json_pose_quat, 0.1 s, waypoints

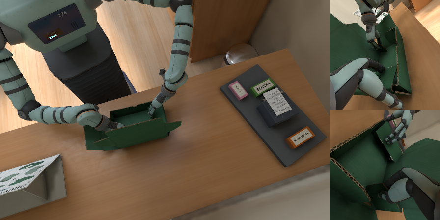R 536 -15 49, 26 -15 -95, 54 84 2, 0, tips 13 34 104, 17 44 105, 5 43 105. L 511 194 66, -1 -4 -100, -28 96 -3, 80, tips 13 6 104, 18 -85 105, 4 -88 105. Base. Camera 842 67 983, -31 15 -94, 51 86 -3
{"right": {"position": [0.536, -0.015, 0.049], "rotation": [0.149, 0.281, 0.947, -0.033], "gripper": 0.000, "thumb": [0.013, 0.034, 0.104], "index": [0.017, 0.044, 0.105], "middle": [0.005, 0.043, 0.105]}, "left": {"position": [0.511, 0.194, 0.066], "rotation": [0.006, 0.141, -0.990, 0.018], "gripper": 0.080, "thumb": [0.013, 0.006, 0.104], "index": [0.018, -0.085, 0.105], "middle": [0.004, -0.088, 0.105]}, "base": [0.000, 0.000, 0.000]}

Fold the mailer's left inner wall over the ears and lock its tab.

{"right": {"position": [0.537, -0.017, 0.045], "rotation": [0.151, 0.284, 0.946, -0.035], "thumb": [0.015, 0.062, 0.089], "index": [0.016, 0.026, 0.095], "middle": [0.004, 0.034, 0.101]}, "left": {"position": [0.513, 0.194, 0.065], "rotation": [0.009, 0.136, -0.991, 0.014], "gripper": 0.076, "thumb": [0.013, 0.003, 0.104], "index": [0.018, -0.081, 0.105], "middle": [0.003, -0.084, 0.105]}}
